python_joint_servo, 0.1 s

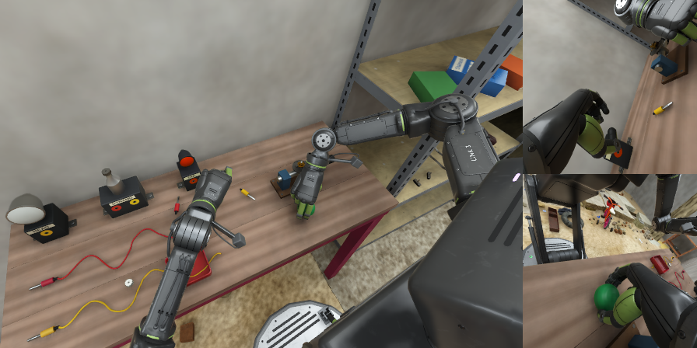R joints 98 42 -119 99 134 -59 -90, 388 -136 27, -1 0 -100, -56 83 0, 48, tips 15 15 124, 24 78 125, 6 79 125, -10 42 56, -22 42 51. L joints 33 38 -35 119 38 -47 -8, 530 87 128, 61 -17 -77, -43 75 -51, 16, tips 17 -25 107, 17 -69 108, 6 -43 75, -10 -40 66, -21 -39 59. Torso joints 358. Base. Camera 108 217 737, 51 -33 -79, -51 -86 2
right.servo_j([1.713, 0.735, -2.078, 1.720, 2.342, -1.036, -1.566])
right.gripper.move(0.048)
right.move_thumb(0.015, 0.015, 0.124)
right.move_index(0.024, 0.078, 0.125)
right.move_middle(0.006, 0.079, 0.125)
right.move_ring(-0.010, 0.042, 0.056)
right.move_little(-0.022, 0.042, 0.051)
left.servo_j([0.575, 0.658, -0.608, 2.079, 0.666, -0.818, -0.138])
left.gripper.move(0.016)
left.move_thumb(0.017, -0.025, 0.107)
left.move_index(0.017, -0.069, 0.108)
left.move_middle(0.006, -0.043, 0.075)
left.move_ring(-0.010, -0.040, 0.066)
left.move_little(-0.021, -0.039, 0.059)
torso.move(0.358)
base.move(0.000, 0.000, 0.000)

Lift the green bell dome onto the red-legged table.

right.servo_j([1.704, 0.733, -2.078, 1.716, 2.337, -1.031, -1.570])
right.gripper.move(0.033)
right.move_thumb(0.016, 0.037, 0.120)
right.move_index(0.023, 0.067, 0.123)
right.move_middle(0.006, 0.068, 0.122)
right.move_ring(-0.011, 0.042, 0.056)
left.move_index(0.017, -0.070, 0.108)
left.move_ring(-0.010, -0.040, 0.067)
